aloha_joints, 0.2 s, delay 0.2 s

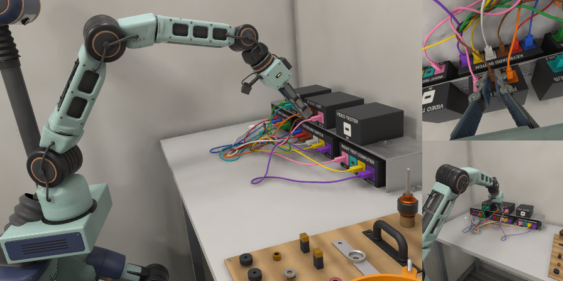R joints 14 31 34 79 -24 41 12, 721 114 132, 56 12 -82, -21 98 0, 11. Torso joints 145. Base. Camera 464 -976 444, -2 95 -32, 99 -3 -14
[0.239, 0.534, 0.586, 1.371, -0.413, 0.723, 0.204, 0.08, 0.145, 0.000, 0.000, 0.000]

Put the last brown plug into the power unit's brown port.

[0.227, 0.587, 0.600, 1.303, -0.456, 0.734, 0.221, 0.00, 0.144, 0.000, 0.000, 0.000]
